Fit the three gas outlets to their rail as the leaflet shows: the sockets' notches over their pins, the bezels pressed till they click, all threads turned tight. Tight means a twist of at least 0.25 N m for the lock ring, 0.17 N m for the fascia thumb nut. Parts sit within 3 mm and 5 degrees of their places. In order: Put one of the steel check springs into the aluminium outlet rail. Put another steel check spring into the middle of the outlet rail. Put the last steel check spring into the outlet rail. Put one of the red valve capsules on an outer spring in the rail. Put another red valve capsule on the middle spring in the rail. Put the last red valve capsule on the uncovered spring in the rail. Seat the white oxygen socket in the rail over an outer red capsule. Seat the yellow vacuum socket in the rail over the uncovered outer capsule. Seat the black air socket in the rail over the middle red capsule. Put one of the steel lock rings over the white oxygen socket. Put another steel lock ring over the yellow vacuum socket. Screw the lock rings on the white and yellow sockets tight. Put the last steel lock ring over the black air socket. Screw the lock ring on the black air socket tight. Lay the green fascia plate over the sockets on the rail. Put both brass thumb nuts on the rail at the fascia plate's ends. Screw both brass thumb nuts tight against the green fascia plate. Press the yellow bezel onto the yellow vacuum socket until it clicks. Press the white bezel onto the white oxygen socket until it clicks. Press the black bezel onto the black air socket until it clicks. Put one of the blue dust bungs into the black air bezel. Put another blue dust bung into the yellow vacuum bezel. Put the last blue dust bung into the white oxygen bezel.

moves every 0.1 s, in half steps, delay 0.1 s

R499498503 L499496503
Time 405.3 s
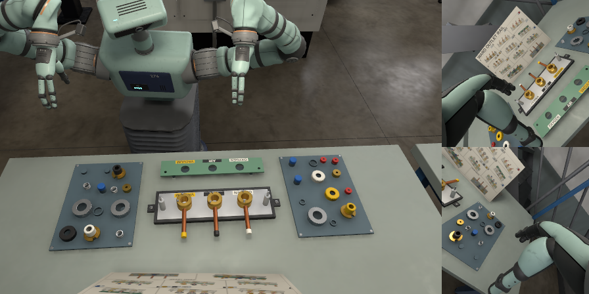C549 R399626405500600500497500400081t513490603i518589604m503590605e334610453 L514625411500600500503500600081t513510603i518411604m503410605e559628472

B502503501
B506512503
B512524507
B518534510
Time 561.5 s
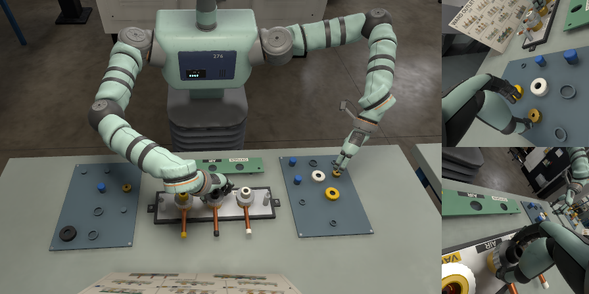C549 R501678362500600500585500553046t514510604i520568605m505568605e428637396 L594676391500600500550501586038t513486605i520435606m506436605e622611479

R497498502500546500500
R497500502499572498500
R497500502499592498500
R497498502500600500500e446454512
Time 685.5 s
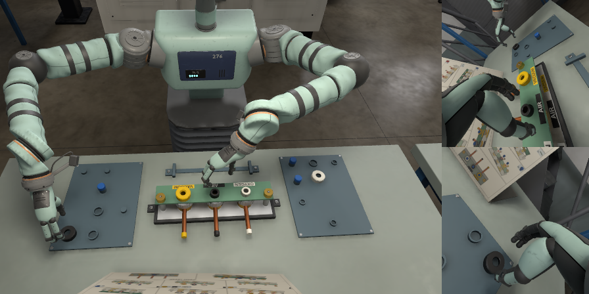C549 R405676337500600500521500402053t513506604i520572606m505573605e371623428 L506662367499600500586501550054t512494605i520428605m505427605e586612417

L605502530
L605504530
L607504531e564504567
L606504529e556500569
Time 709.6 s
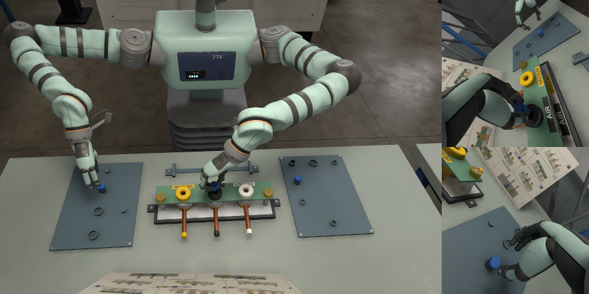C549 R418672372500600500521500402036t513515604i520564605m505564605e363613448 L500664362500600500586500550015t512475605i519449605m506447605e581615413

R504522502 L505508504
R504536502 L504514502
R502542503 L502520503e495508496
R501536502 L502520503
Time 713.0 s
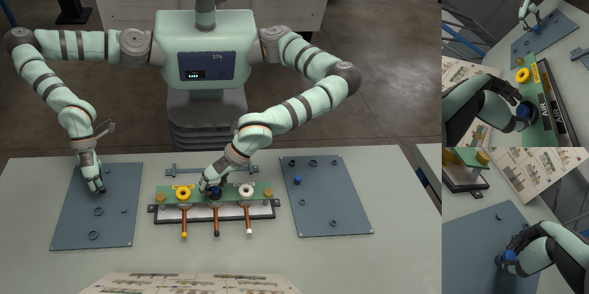C549 R418679372500600500521500402015t513524604i520551605m506552605e363614447 L501666362500600500586500550031t513483605i520439605m505440605e583614414

R525410499 L560460522
R547416493t501513496i499493497m499493497 L586486530
R573446486t501515495i499492497e527492440 L599500532
R595476483t501512497i499494498m500494498 L600504531
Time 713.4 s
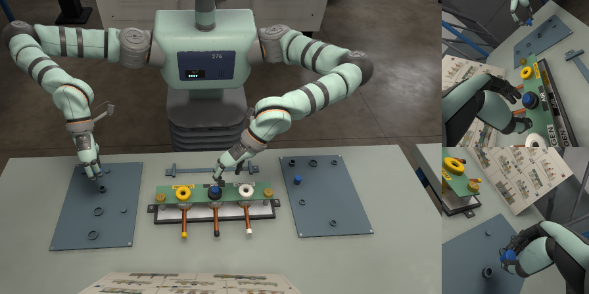C549 R425662371500600500521500402015t513524604i520551605m505552605e366611442 L515659367500600500586500550036t513485605i520437605m506436605e596613424

R602490480 L601506532e566502563
R602496480t501512497m500494498 L600506533
R602496483t501514496i498492498m499493497 L598506534
R600496484t502516496m499492497 L598504534
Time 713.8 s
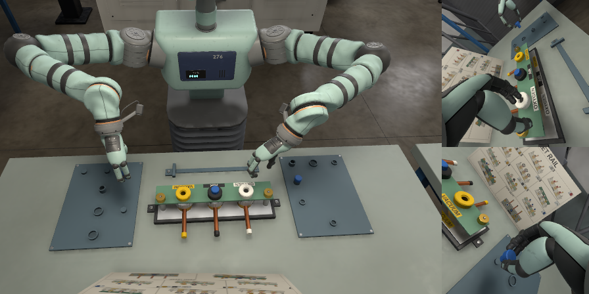C549 R445660367500600501521501402015t513524604i520551605m506552605e375612427 L534661373499600500586501550036t513485605i520437605m506436605e607613435

R602498483t502517495i498491497 L600504533
R602498483 L595510534
R596500484t501516495i499491497 L578530528
R582506485 L556548520
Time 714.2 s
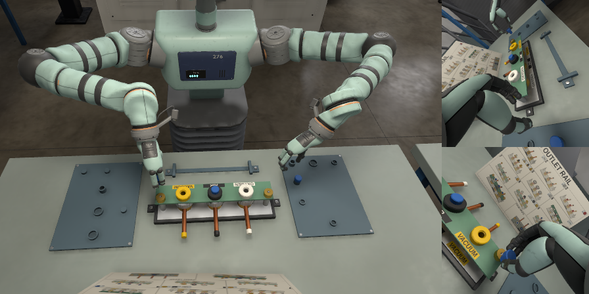C549 R467660362500600501521501402014t513524605i520551606m505552605e391612411 L555662380499600500586501550036t513485605i520437605m506436605e617615451

R553514491 L528544511
R524520497 L508530505
R504512500t500514496i498493498m500493497 L497514502
Rt500511497i499494498m500494498
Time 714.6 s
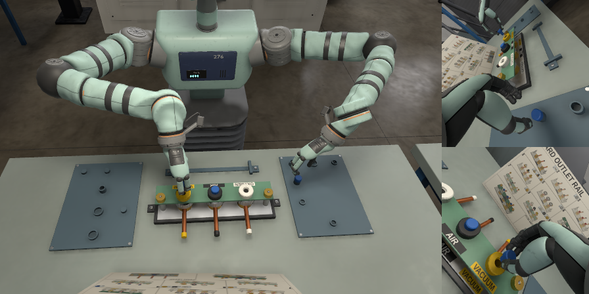C549 R481664360500600500521501402014t513524605i521551605m505552605e403614403 L563672383500600500586500550036t513485605i520437605m506436605e620617455

hold
Ri499494498
hold
hold
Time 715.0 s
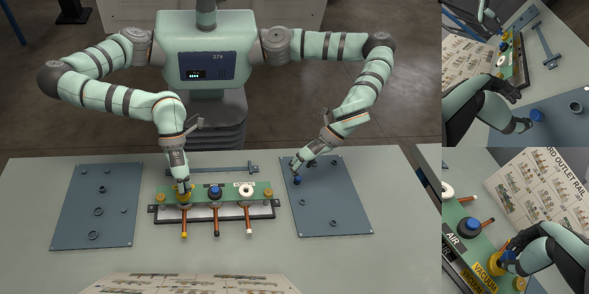C549 R480664360500600500521500402015t513524605i521551606m505552605e403614403 L563672383500600500586500550036t513485605i520437605m506436605e620617455

R497498502 L496496500
R494498501 L494496501
hold
hold
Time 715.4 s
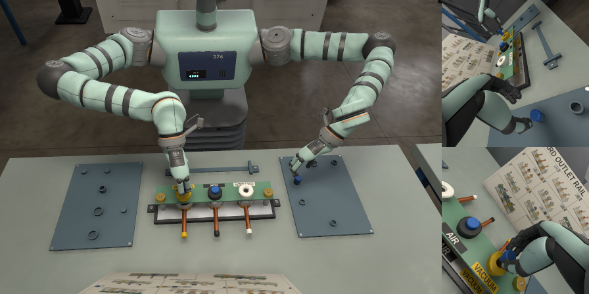C549 R480664360500600500521500402015t513524605i521551606m505552605e403614404 L563672383500600500586500550036t513485605i520437605m506436605e619617455

hold
R498502504 L499508503
R497508507 L499522503
R496514505 L498534501e497510488
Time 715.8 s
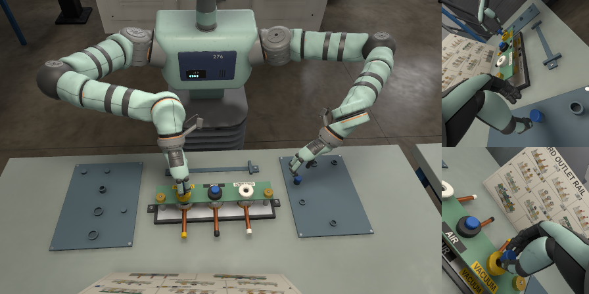C549 R480665360500600500522500402015t513524605i521551606m505552605e402615404 L563674383500600500586500550036t513485605i520437605m506436605e620618455

R498520504 L498544501e496512486
R499520503 L499538503
R498514501 L499524503
R498504501 L499508503
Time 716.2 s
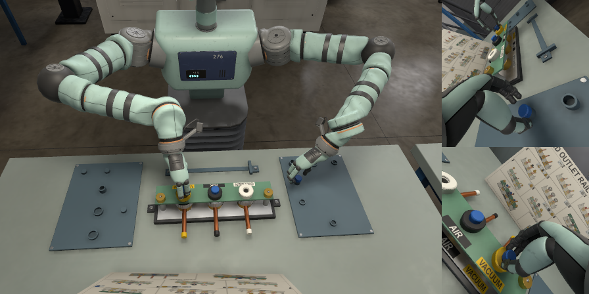C549 R480669360500600500521500402015t513524605i521551606m505552605e402617403 L563682383500600500586500550036t513485605i520437605m506436605e619620453

hold
Rt499513496i498494498m500493496
Rt499511497i499495498m500494497 Lt500496500i500503500m500502501
Rt500504499i500498499m500498499 Lt500494500i500505500m500504501
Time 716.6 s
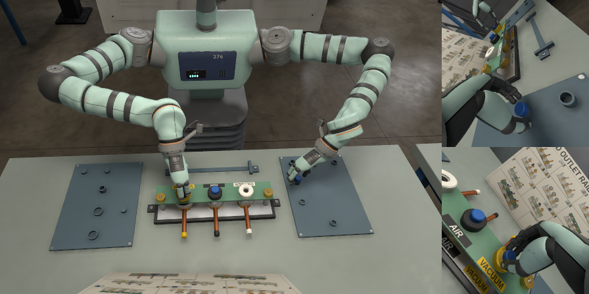C549 R480669360500600500522500402014t513524605i520551605m505552605e402617403 L563684383500600500586500550036t513485605i520437605m506436605e619621453

Rt500499500i500501500m500501501 Li500505500m500505500
Rt500498500i500501500m500501500 Lt500495500i500506500m500506500
Rt500498500i500502500m500502500 Lt500495500i500506500m500506500
Rt500498500i500503500m500503500 Li500506500m500505500
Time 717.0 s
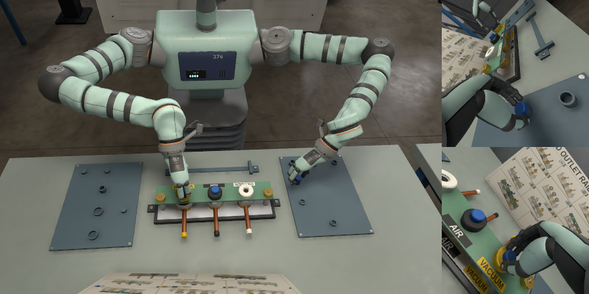C549 R480669360500600500522500402018t513522605i521552605m505553605e402617403 L563684383500600500586500550022t513478605i520444606m506443606e619621453

Rt500495500i500508500m500507500 Lt500496500i500506500m500506500
Rt500495500i500511500m500508500 Lt500501500i500506500m500506500
Rt500497500i500511500m501508500 Lt500499499i500502499m500501499
Rt500499500i499506500m501506500 Lt501492498i499503499m499502499
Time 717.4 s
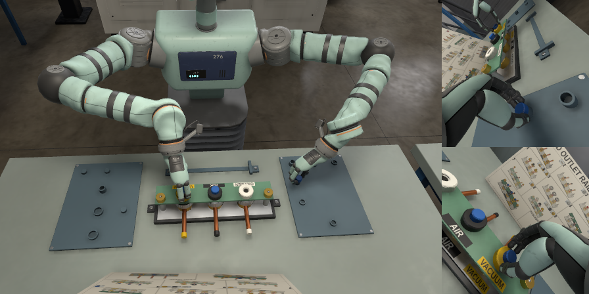C549 R480670360500600500521500402029t513518605i521560605m505559605e402617403 L563684383500600500586500550018t513478605i520448606m506447606e619621453

R499498503t500501500i499500500m501502500 Lt501484496i499505498m499504497
Ri500497500m500499500 Lt502481494i498507497m499507497
Rm500497501 Lt501483495i499508497
Li498509497m500508497
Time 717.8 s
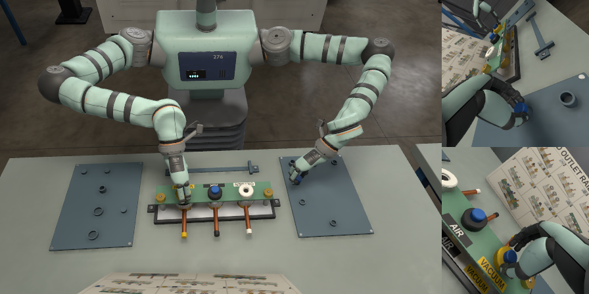C549 R480670360500600500521500402031t513518605i520561605m505562605e402617403 L563684383500600500586500550015t513474604i520448605m505447605e619621453

Rm500499500
hold
hold
R498484501 L498482501
R497468502t500497500i500503500m500503500 L498462501
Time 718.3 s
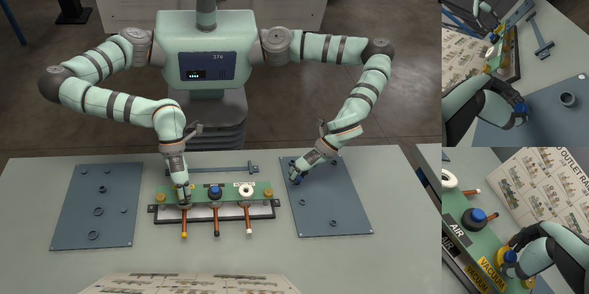C549 R480670360500600500521500402030t513518605i520560605m505560605e402617403 L563684383500600500586500550015t513475604i520448605m505447605e619621453

R488450507500502500500t500492500i500509500m500508500 L497432502
R474438516t500486500i500514500m500514500 L491410501
R448450529t500483500i500517500m500517500 L469408491
R422470540t500481499i500518500m500518500 L442422477
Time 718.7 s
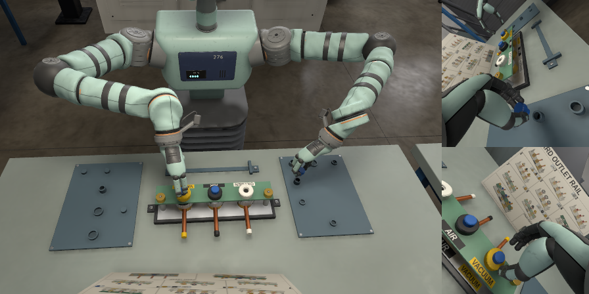C549 R476659362500600500521500402048t513509605i520570605m506570605e396611408 L562668382500600500586500550015t512475604i520448605m505447605e618615454

R408484544t500483498i499513500m500517500 L418452465
R406490545 L402480459e453496419
R408490544i500505499 L399494456e447498415
R409488546 L399498456e437500414
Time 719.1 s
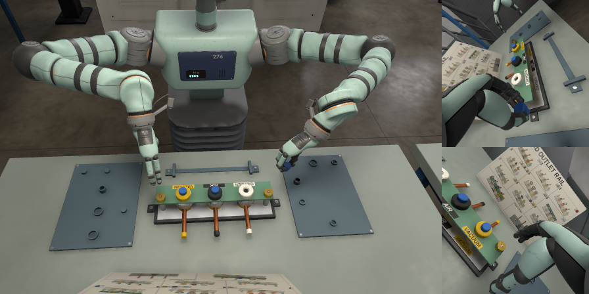C549 R459656370500600500521499402081t513492604i520586605m506588606e383609418 L546660375500600501586500550015t512475604i520448605m505447605e612614442

R410488548 L402502459
R412486548 L411504465497500499500
R416488546 L439514476
R423490539 L469522488
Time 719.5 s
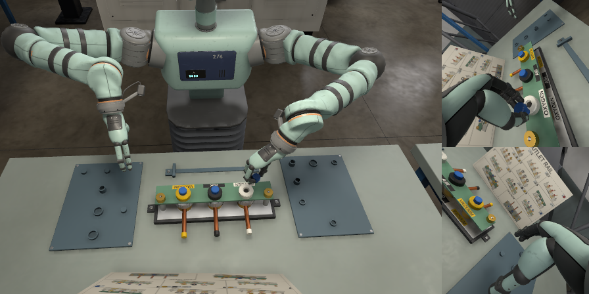C549 R439654380500600500521499402081t513490603i520589604m506590605e368608439 L525661366501600501587499550015t512475604i520448605m505447605e599614426

R445492529 L492514498
R469494519 L503504501
R487496510
hold
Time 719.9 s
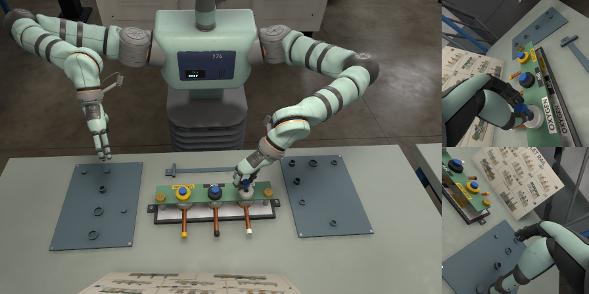C549 R427653386500600500521500402081t513490603i520589604m506590605e363607456 L521664364501600500587499550015t512475604i520448605m505447605e596616423

hold
hold
R499496503
hold
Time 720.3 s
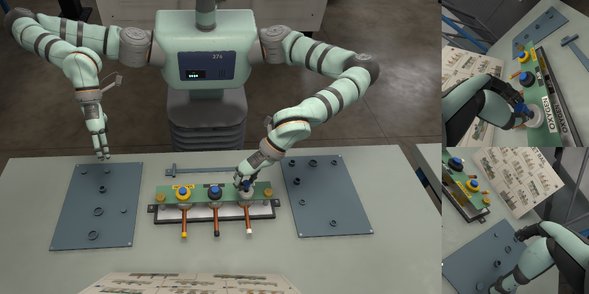C549 R426653386500600500521500402081t513490603i520589604m506590605e363607456 L521664364501600500587499550015t512475604i520448605m505447605e596616423

L502496503
hold
L502498503
hold
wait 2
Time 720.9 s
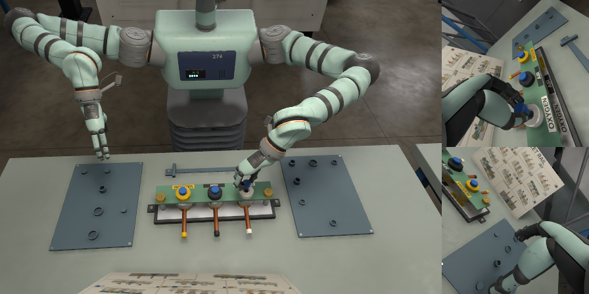C549 R426653386500600500521500402081t513490603i520589604m506590605e363607456 L521664364501600500586499550015t512475604i520448605m505447605e596616423

hold
hold
L501496502
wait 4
L503502501
L503510501
L501516502
L501520502
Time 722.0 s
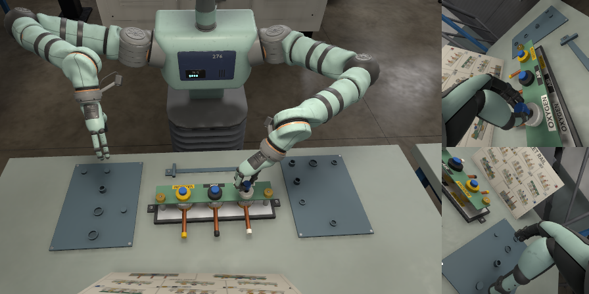C549 R426653386500600500521500402081t513490603i520589604m506590605e363607456 L522666364501600500586499550015t512475604i520448605m505447605e596617423

L502518503
L502514503
L501506502
Lt501488497i499507498m500506498
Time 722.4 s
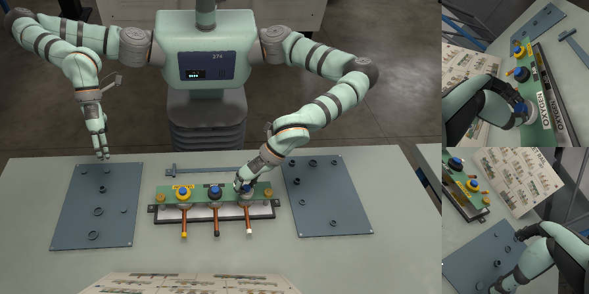C549 R426653386500600500521500402081t513490603i520589604m506590605e363607456 L522669364500600500586500550015t512475604i520448605m505447605e597619422

Lt500496499i500502499m500502499
Lt500501500i500499500m500499500
Lt500501500i500498500m500498500
Lt500501499i500497500m500497500
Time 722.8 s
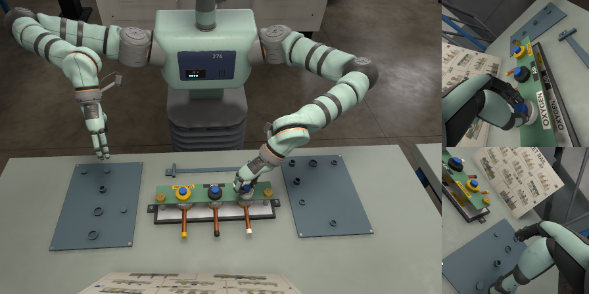C549 R426653386500600500521500402081t513490603i520589604m506590605e363607456 L522669364500600500586500550017t512477605i520448605m505447605e597619422

Lt500501499i500496500m500497500
Lt500505500i500491501m500493501
Li500490501m500493501
Lt501504501i500490501m500493501
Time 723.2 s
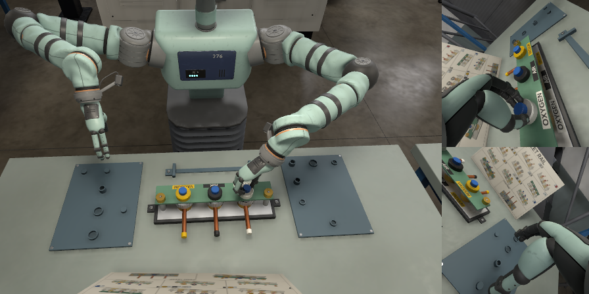C549 R426653387500600500521500402081t513490603i520589604m506590605e363607456 L522670364500600500587500550023t512479604i520445605m505443605e597619422

Lt501501500i500492500m500494500
L499500503i500499500
Li500503500m501494501
hold
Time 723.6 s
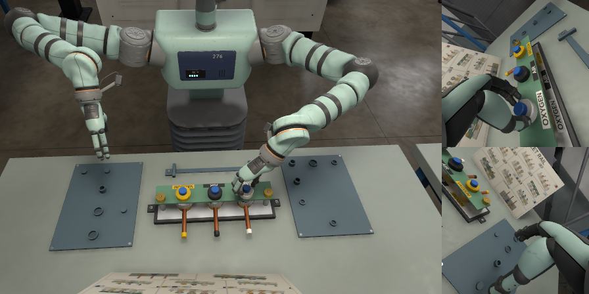C549 R426653386500600500521500402081t513490603i520589604m506590605e363607456 L522670364500600500586500550032t513481604i520437605m505438605e597619422

Lm500501501
Lt500499500m500501500
Lt500495499i500503499m499503499
Lt500493499i500504499m500503499
hold
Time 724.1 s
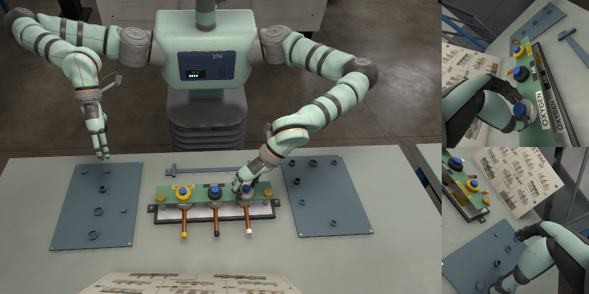C549 R426653386500600500521500402081t513490603i520589604m506590605e363607456 L522670364501600500587499550028t513480604i520440605m505438605e597619422

Lt500495500m500502500
hold
Lt500498500m500501500
Lt500499500i500500501
Lt500501500i500499501m500499500
Li500499500
Lt500502500
Li500498500
hold
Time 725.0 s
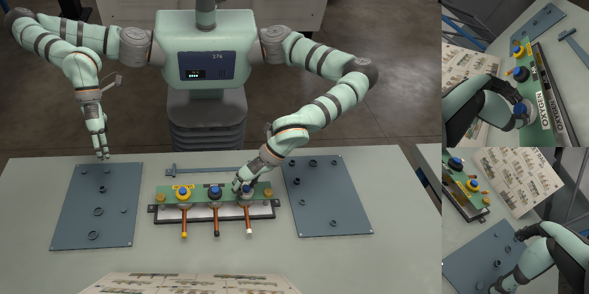C549 R426653386500600500521500402081t513490603i520589604m506590605e363607456 L522670364501600500587499550026t513478604i520442605m505438605e597619422

Lt500502500
hold
L501490502t500503500
L501478502
L504458507t500503500i500499500m500502500
L506438513t500503500i500498500m500501500
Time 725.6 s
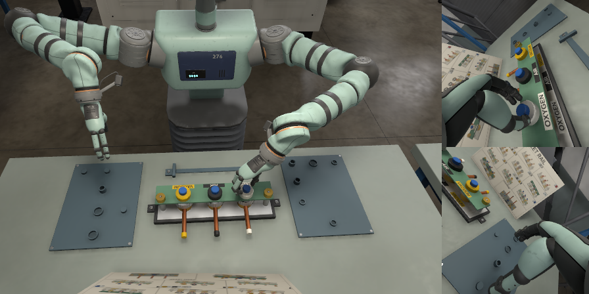C549 R426653386500600500521500402081t513490603i520589604m506590605e363607456 L522665364501600500587500550029t512481604i520441605m505438605e597617423

L516442537t500508500i500492500m500495500e517466525
L527458568t500513500i500487500m500488500e539472544
L536472583t500517500i500483500m500483500e547476558
L539480588t500519500i500484500m500482500
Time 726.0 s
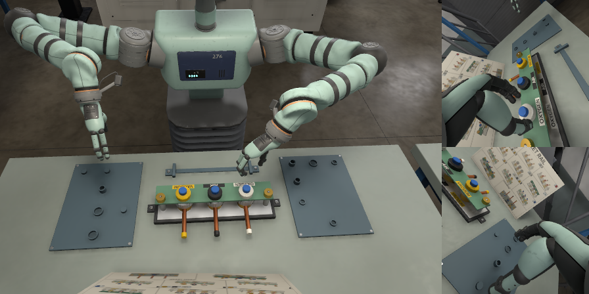C549 R426653386500600500521500402081t513490603i520589604m506590605e363607456 L526656374501600499586500550045t512489604i520431605m505432605e602611429

L536482583t500518499i500485500m500482500
L532486576503502501500t500513499m500487500
L525488560i500494499
L515492540503500501500i500497499
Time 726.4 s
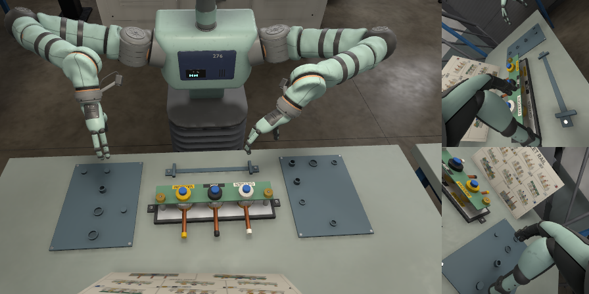C549 R426653387500600500521500402081t513490603i520589604m506590605e363607456 L533653392500600499587500550081t512510603i520413605m505411605e613608446

L508494521
Li500497499
hold
hold
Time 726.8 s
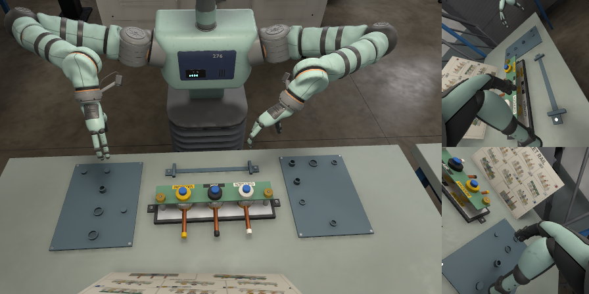C549 R426653386500600500521500402081t513490603i520589604m506590605e363607456 L534653394500600500587500550081t512510603i520412605m505410605e614607448

hold
hold
hold
hold
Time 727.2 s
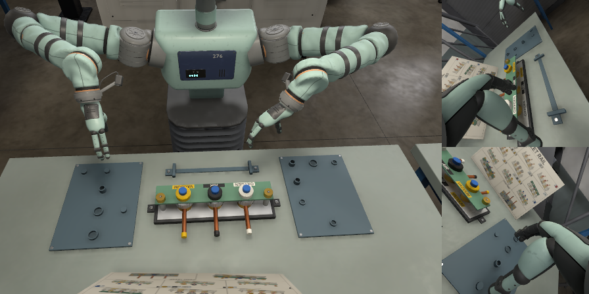C549 R426653386500600500521500402081t513490603i520589604m506590605e363607456 L534652394500600500587500550081t512510603i520411605m505410605e614607448

hold
hold
hold
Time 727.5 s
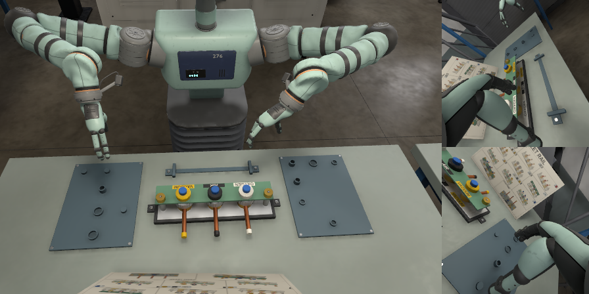C549 R426653386500600500521500402081t513490603i520589604m506590605e363607456 L534653394500600500587500550081t512510603i520411605m505410605e614607448

hold
hold
hold
hold
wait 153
done
